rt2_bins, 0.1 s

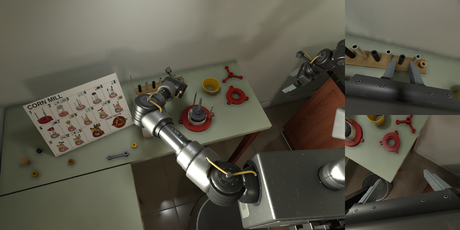R 584 -200 233, 20 28 -94, 81 -58 0, 110. L 738 380 84, 75 16 -64, 20 -98 0, 33. Base. Camera -82 440 1128, 50 -5 -87, -7 -100 2

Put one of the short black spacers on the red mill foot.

0 128 128 128 128 128 128 0 132 129 124 128 128 128 179 128 128 128
